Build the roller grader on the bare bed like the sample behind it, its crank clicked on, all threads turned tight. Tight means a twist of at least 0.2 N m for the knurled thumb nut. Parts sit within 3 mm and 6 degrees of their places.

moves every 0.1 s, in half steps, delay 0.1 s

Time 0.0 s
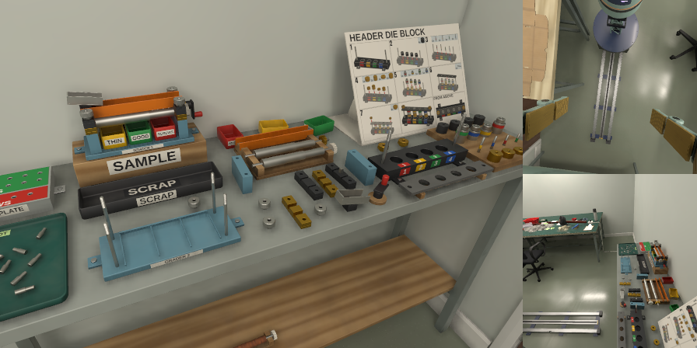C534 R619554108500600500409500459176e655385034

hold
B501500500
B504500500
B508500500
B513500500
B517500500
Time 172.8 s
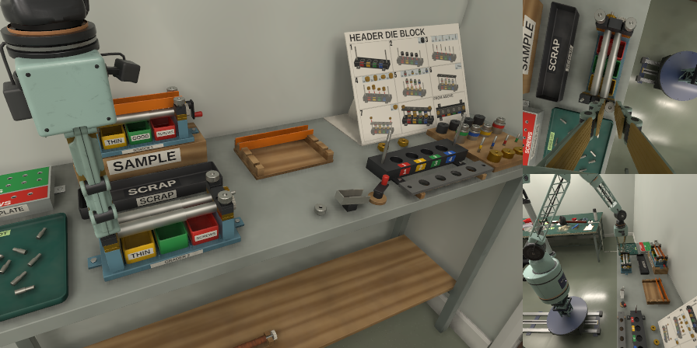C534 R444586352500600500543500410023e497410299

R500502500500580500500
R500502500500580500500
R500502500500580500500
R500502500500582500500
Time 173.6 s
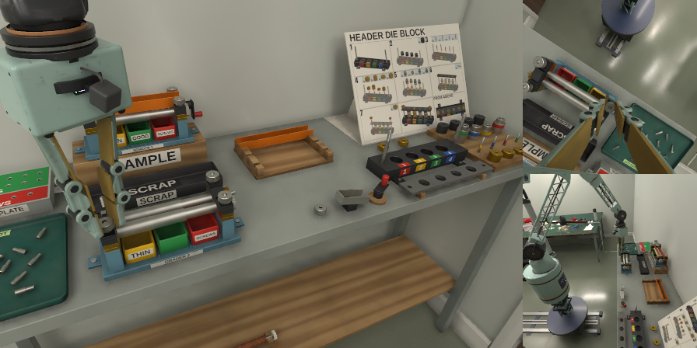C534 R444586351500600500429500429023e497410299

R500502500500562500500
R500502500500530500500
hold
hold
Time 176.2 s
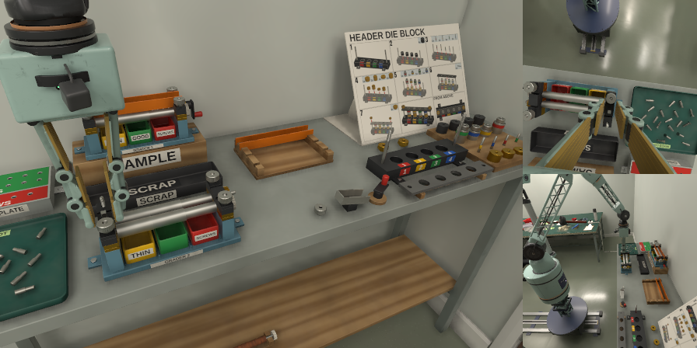C534 R442586356500600499409500459028e496413302

R528500451
R522498492
R499500540
R475500567
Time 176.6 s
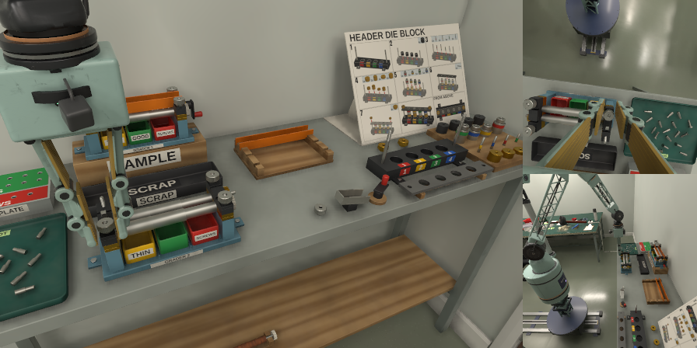C534 R447586347500600501409500459029e498408296

R472502552
R480500510
R502500458
R525500433
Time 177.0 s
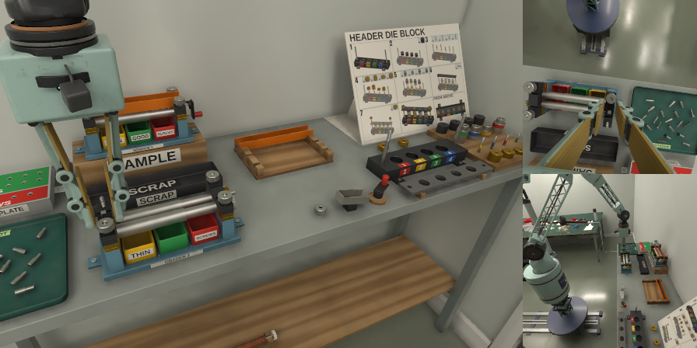C534 R442586356500600499409500459028e496413302

R528500451
R521500493
R498500542
R475500567
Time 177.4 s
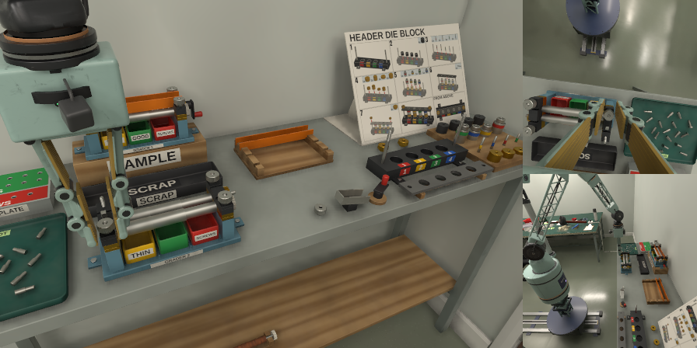C534 R447586347500600501409500459028e498408296

R472500552
R481500508
R502500458
R524500435
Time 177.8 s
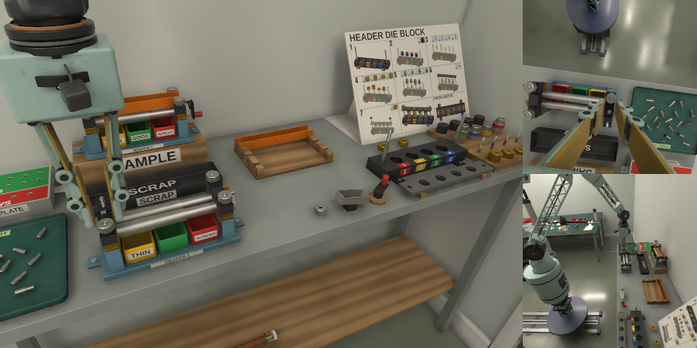C534 R442586356500600499409500459028e496413302

R528500451
R522500492
R499500540
R475500567
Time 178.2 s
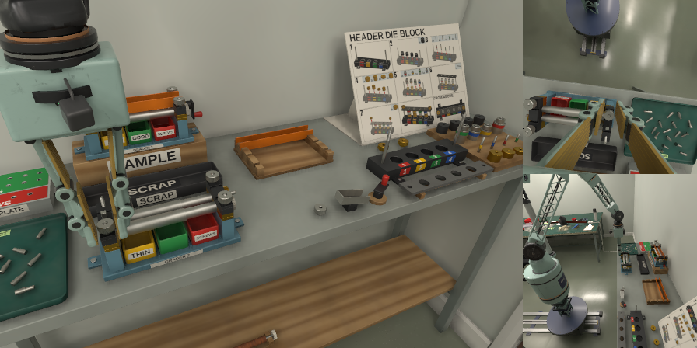C534 R447586347500600501409500459029e498408296

R472502552
R480500510
R502500458
R525500433
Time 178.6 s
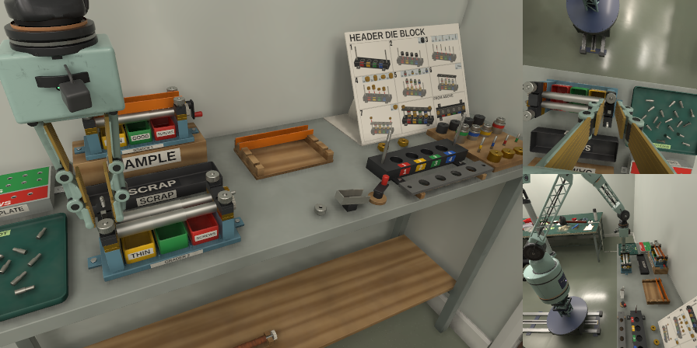C534 R442586356500600499409500459028e496413302

R530500449
R522498492
R498500542
R474500569
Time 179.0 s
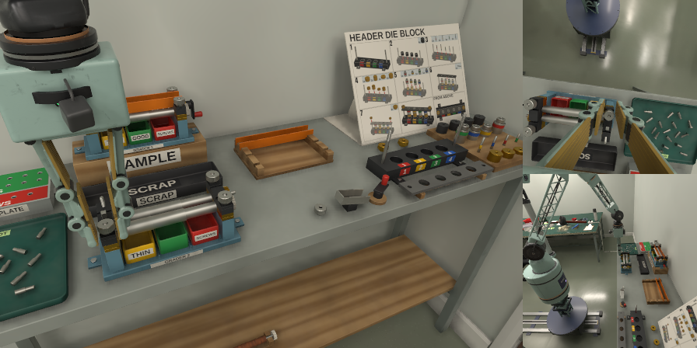C534 R447586347500600501409500459029e498408296

R470500555
R479500511
R504500460
R525500433
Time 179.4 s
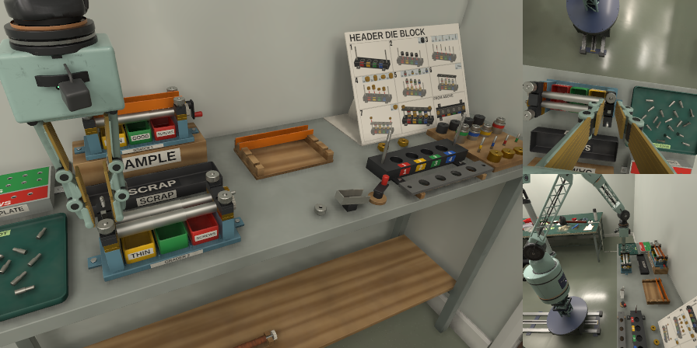C534 R441586356500600499409500459028e496413302

R530500445
R523500490
R498502542
R475500567
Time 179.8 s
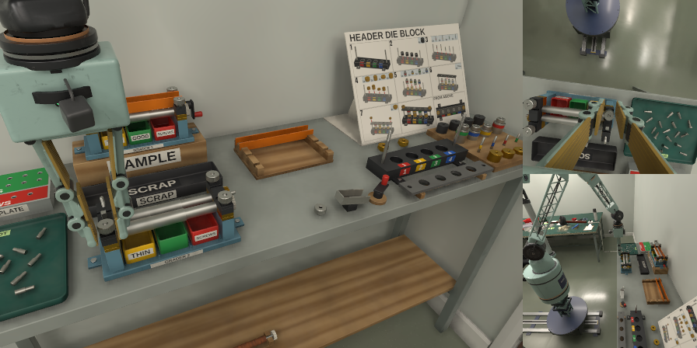C534 R447586347500600501409500459028e498408296

R470502555
R478502515
R501500470
R520500449
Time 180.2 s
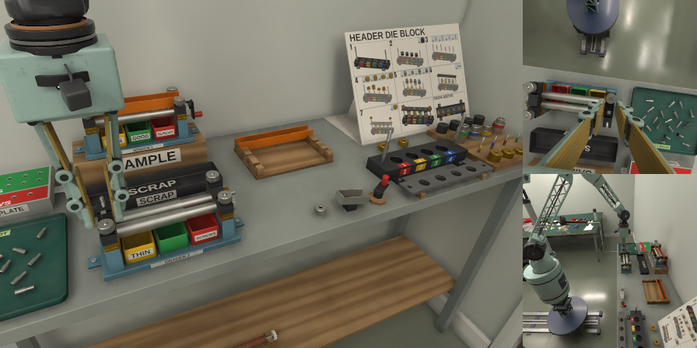C534 R442586356500600498409500459028e496413302

R517500465
R506500502
R498502516
hold
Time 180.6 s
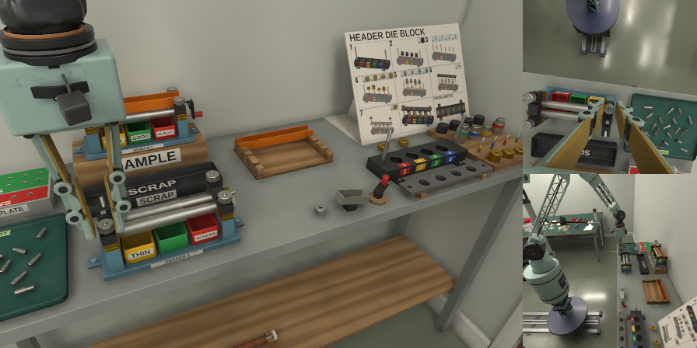C534 R444586351500600501409500459028e497410298

hold
hold
R500498500500500500484
hold
hold
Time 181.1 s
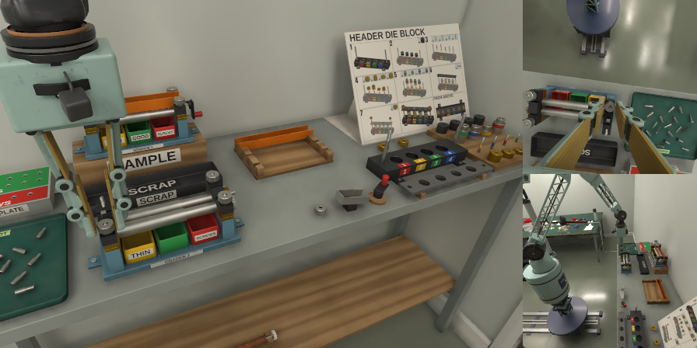C534 R444586352500600500409500459028e497410299

hold
hold
hold
hold
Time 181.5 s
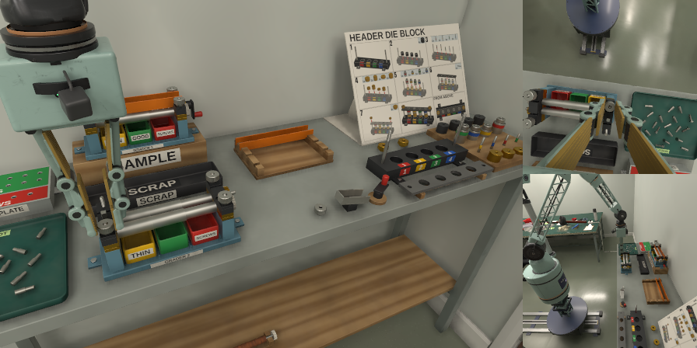C534 R444586352500600500409500459023e497410299

hold
R500502500500534500500
R500502500500568500500
R500500500500578500500
R500500500500580500500
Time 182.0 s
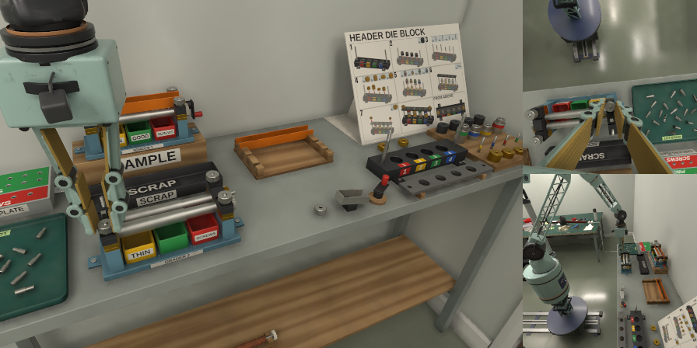C534 R444586352500600500401500489023e497410299

R500500500500582500500
R500500500500576500500
R500500500500546500500
hold
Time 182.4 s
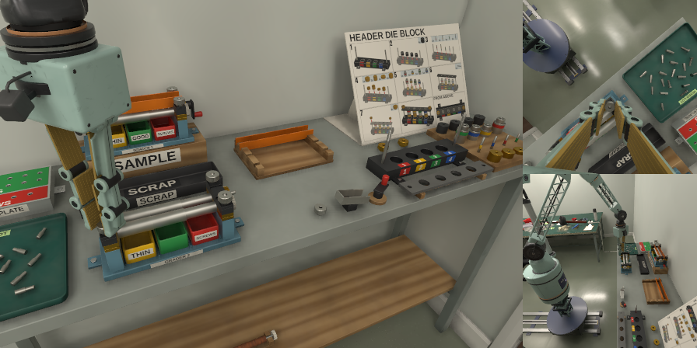C534 R444586352500600500410500543023e497410299

hold
hold
R500500500500538500500
R500500500500572500500
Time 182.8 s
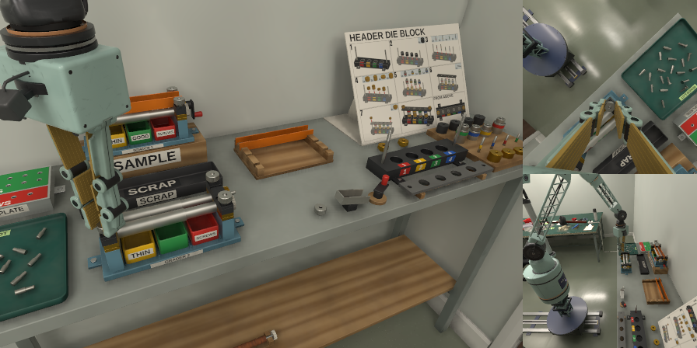C534 R444586352500600500412500548023e497410299

R500500500500584500500
R500500500500580500500
R500500500500554500500
hold
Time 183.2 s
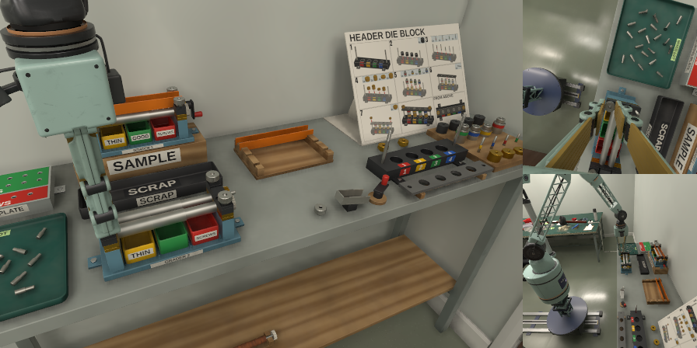C534 R444586352500600500453500588024e497410299

R500500500502506501500
hold
hold
R500500500500502500510
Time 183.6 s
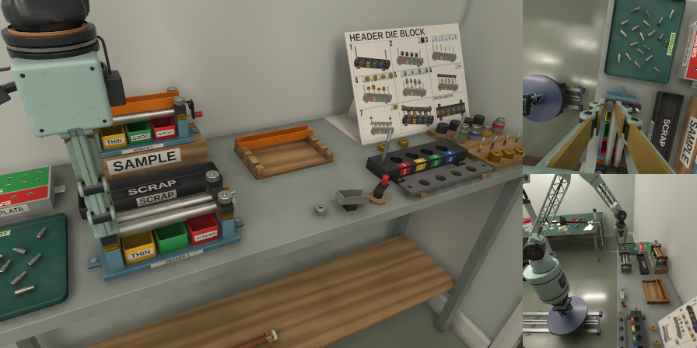C534 R444586351500600500457500590023e497410299

R500500500500502500506
hold
hold
hold
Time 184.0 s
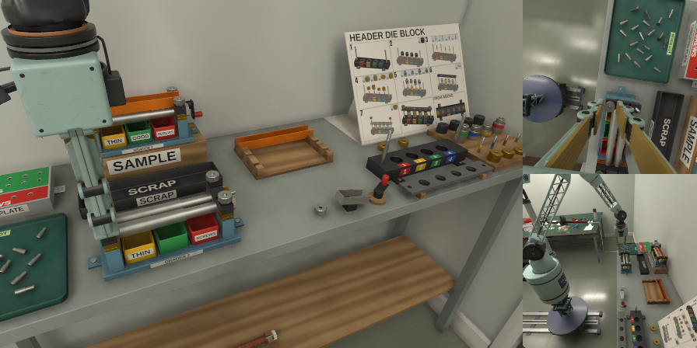C534 R444586351500600500458500591030e497410299

hold
R500472500
R503442502500498500500
R515424504500490500500
R529432512500478500500
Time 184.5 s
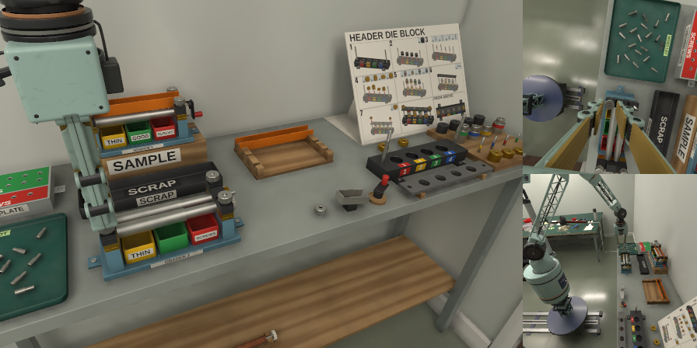C534 R444580352500600500457500590030e500407296

R553458524498462499500
R572484531498446499500
R583510537498438499500
R588520536501436498500
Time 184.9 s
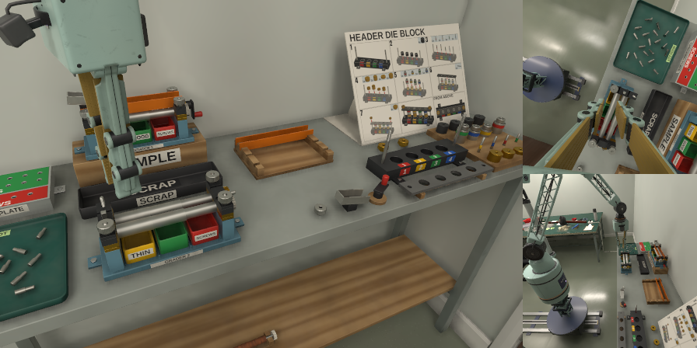C534 R455570356499600500434499575030e510401294

R589528539501436498500
R587528538500434497500
R588528536500434497500
R588526536502436497500
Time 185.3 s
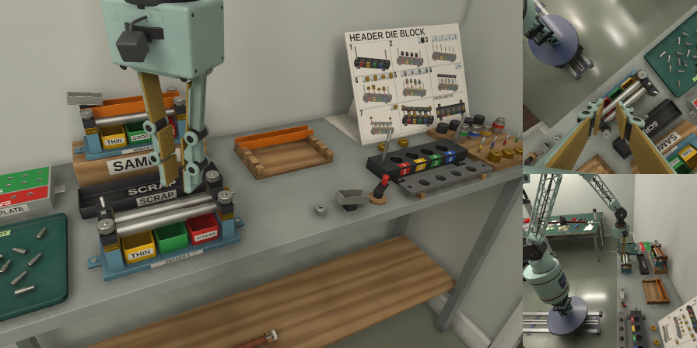C534 R474575365499600499406499534030e519401302

R587524538502436497500
R586526537502436497500
R584526536502438497500
R584526536502438497500
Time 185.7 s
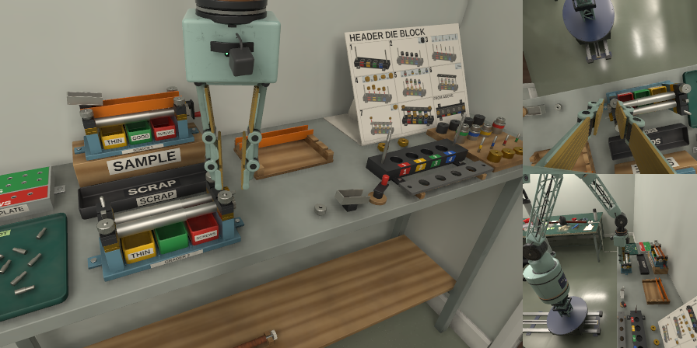C534 R493581373499600499401498486030e527403310

R583526537502438497500
R586526537502436497500
R587526535502436497500
R586526537502438497500
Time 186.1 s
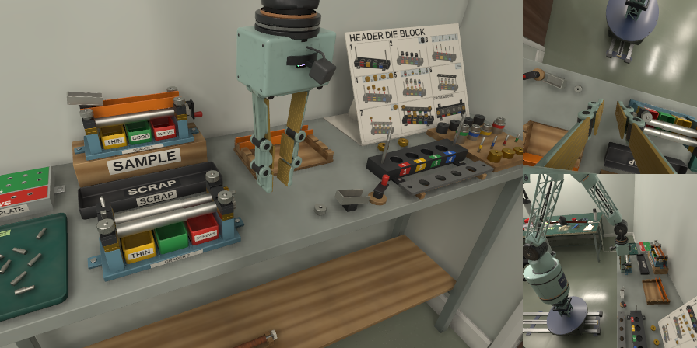C534 R511586382499600499419498441030e536406318

R581526536502440497500
R571524530502448497500
R554524525502458497500
R535526517501474496500
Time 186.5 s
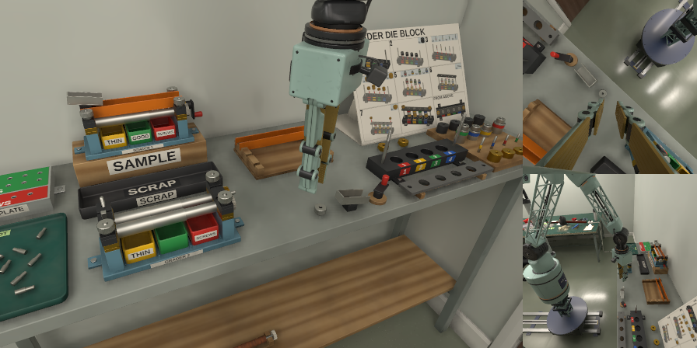C534 R529592389498600500453499412030e546409326

R517526508501488496500
R504518501
hold
hold
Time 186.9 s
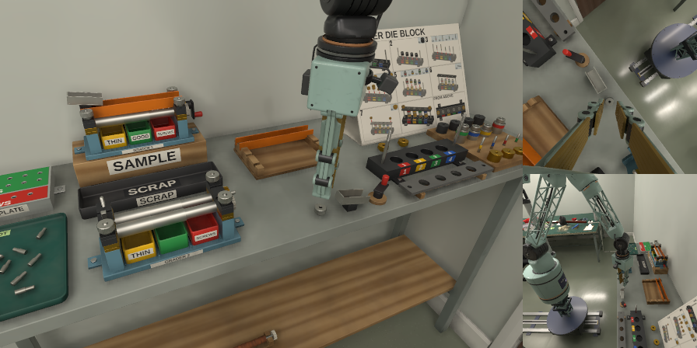C534 R534597391500600499465499406030e548413330

R499502502500500500507
R499520502500500500500
R500540500
R500548500
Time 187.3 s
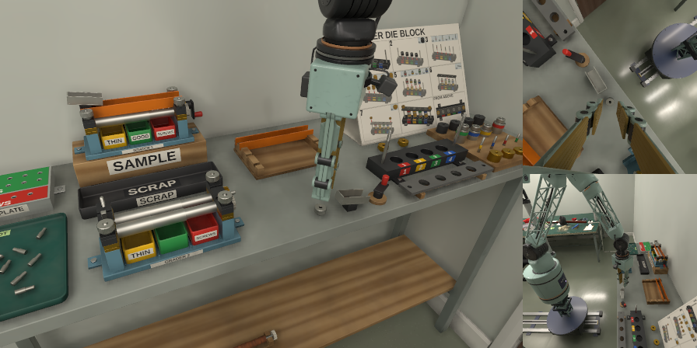C534 R534599391500600500465500406037e547414331

R502542501
R500532500
R500522500
hold
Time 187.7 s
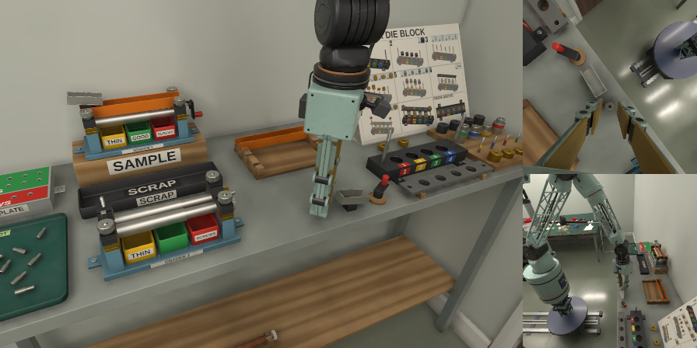C534 R534608392500600499465499406037e546420337

R500502500
hold
hold
R500500500500500500478
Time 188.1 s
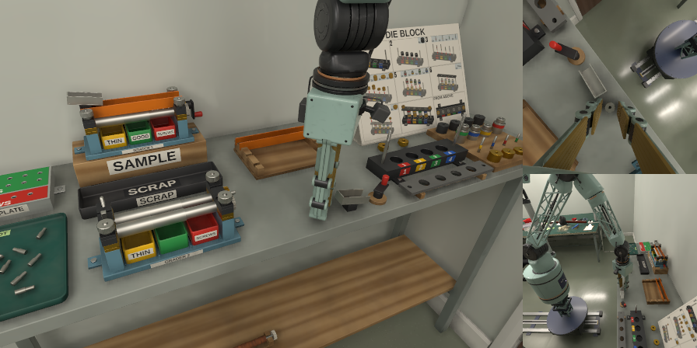C534 R534609391500600500465500406037e546420338

hold
hold
hold
hold
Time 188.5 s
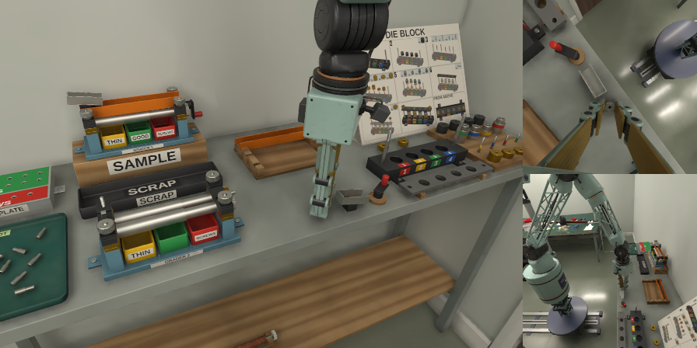C534 R534609391500600500465500406024e546420338

hold
R500470500
R496438499500498500500
R478416493500492500500
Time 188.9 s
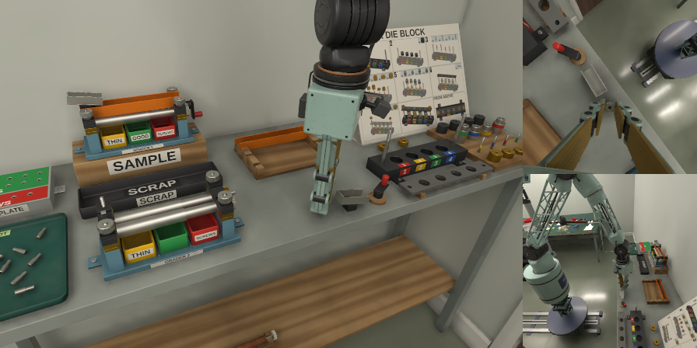C534 R533605392500600500465500406023e546419336

R455416490500484500500
R425430482498472499500
R403452477498462499500
R387470475497458500500
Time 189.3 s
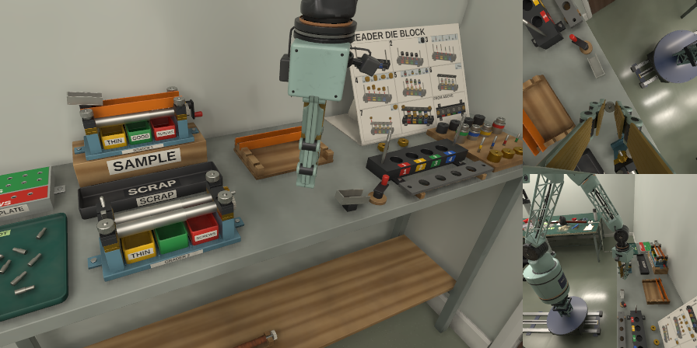C534 R521588388500600501480501402023e543408323

R384476473499456502500
R384478473499456504500
R383478471498456503500
R384478470498456503500
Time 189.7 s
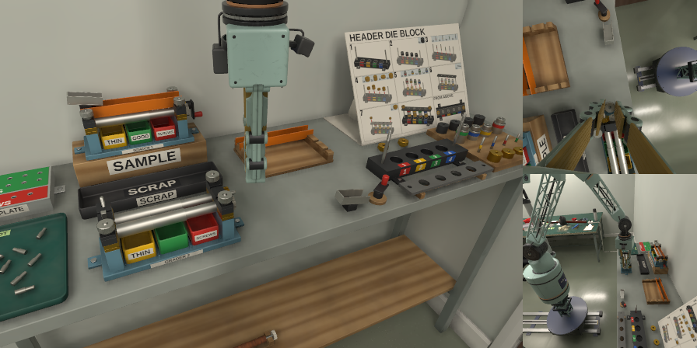C534 R497582382502600501513501401023e529406316

R383478471498456503500
R384478473499456504500
R384478473499456504500
R385478471498456503500
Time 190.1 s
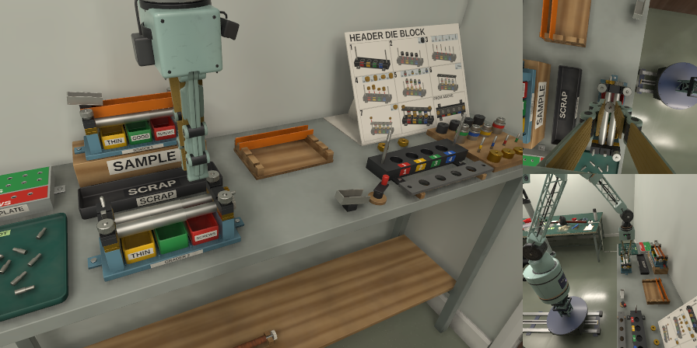C534 R471577376502600501545500411023e517407309

R387478472498456503500
R395482476499460504500
R408484478499466504500
R425486482499472504500
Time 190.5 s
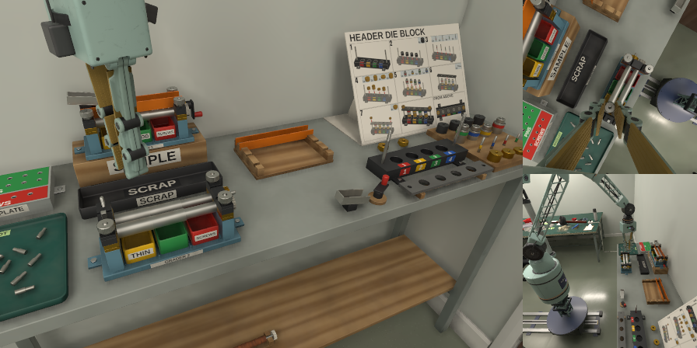C534 R448572370502600501571499429023e505409303

R444492487498478503500
R465504493499486504500
R484516498500494503500
R496512499
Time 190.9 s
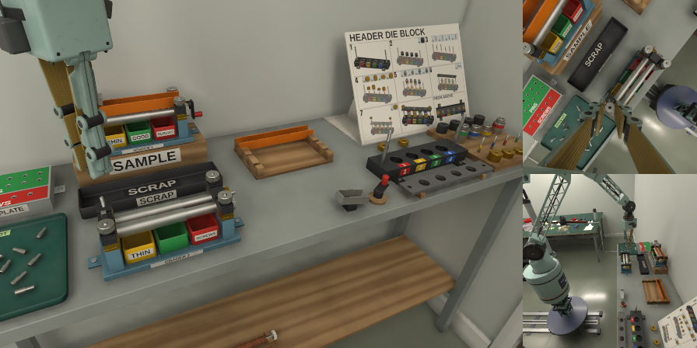C534 R437572367501600500580500440023e499411301

hold
hold
hold
R500520500
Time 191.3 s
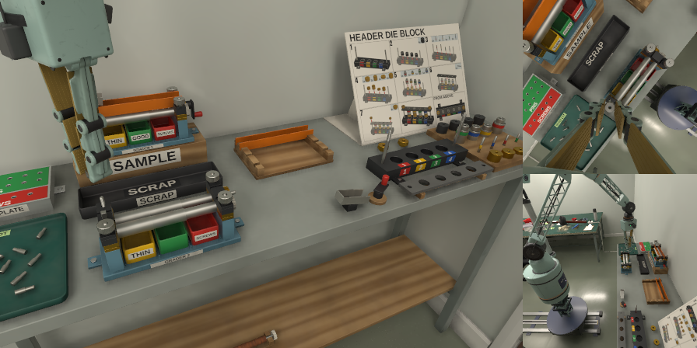C534 R437573367500600501580500440023e498411302

R498540499500498500500
R497546500
R500536500
R500524500
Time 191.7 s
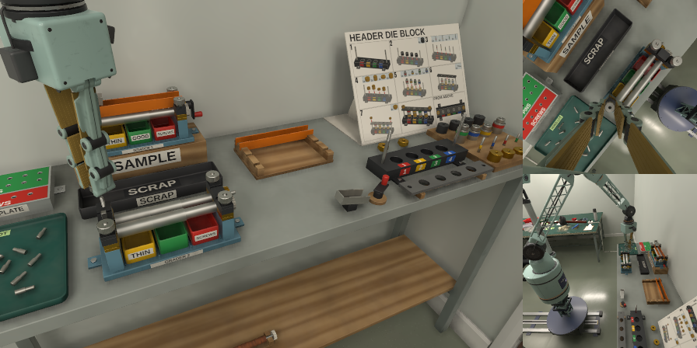C534 R437580367501600500581500441023e496414304

R501516498
hold
hold
R500500500
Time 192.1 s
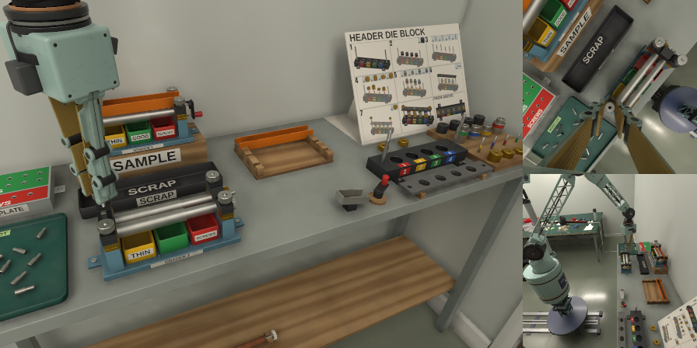C534 R437583367500600501581500441023e495416306

hold
R500502500
R500506500
R500510500
R500512500
R500512500
